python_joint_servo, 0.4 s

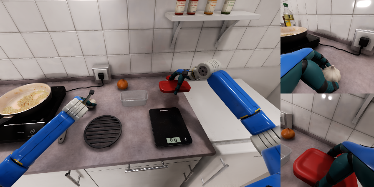R joints 39 48 -18 89 58 -66 32, 687 -240 114, 6 38 -92, 100 -1 6, 96, tips 16 -13 123, 21 98 125, 4 97 126. L joints 27 41 -30 105 5 -74 116, 667 235 36, 57 -35 -74, -52 -86 0, 46, tips 15 -14 124, 22 -74 125, 4 -76 125. Torso joints 644. Camera 138 -7 543, 75 -6 -65, -9 -100 0
right.servo_j([0.676, 0.830, -0.314, 1.556, 1.010, -1.145, 0.552])
right.gripper.move(0.096)
right.move_thumb(0.016, -0.013, 0.123)
right.move_index(0.021, 0.098, 0.125)
right.move_middle(0.004, 0.097, 0.126)
left.servo_j([0.468, 0.717, -0.525, 1.832, 0.082, -1.298, 2.023])
left.gripper.move(0.046)
left.move_thumb(0.015, -0.014, 0.124)
left.move_index(0.022, -0.074, 0.125)
left.move_middle(0.004, -0.076, 0.125)
torso.move(0.644)

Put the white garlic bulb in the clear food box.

right.servo_j([0.675, 0.830, -0.314, 1.555, 1.011, -1.143, 0.550])
right.gripper.move(0.081)
right.move_thumb(0.016, 0.010, 0.128)
right.move_index(0.020, 0.088, 0.127)
right.move_middle(0.005, 0.080, 0.126)
left.servo_j([0.652, 0.653, -0.534, 1.865, 0.131, -1.604, 2.014])
left.gripper.move(0.031)
left.move_thumb(0.016, -0.035, 0.121)
left.move_index(0.021, -0.062, 0.123)
left.move_middle(0.004, -0.068, 0.123)
